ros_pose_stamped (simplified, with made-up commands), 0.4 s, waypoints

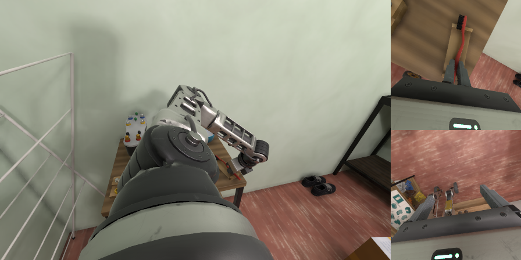R 379 -271 262, 0 0 -100, 0 -100 0, 110. L 302 554 25, -17 47 -87, 94 33 0, 9. Base. Head 80 32. Camera 56 88 548, 15 83 -53, 98 -18 0
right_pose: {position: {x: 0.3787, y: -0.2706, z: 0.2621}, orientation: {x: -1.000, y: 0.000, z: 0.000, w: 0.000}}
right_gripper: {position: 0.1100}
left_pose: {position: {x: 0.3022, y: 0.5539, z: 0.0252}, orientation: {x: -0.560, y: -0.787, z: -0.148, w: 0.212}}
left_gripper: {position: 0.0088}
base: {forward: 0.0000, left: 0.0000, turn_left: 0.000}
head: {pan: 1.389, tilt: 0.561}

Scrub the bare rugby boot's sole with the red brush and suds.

left_pose: {position: {x: 0.3048, y: 0.5942, z: 0.0818}, orientation: {x: -0.474, y: -0.843, z: -0.192, w: 0.166}}
left_gripper: {position: 0.0000}
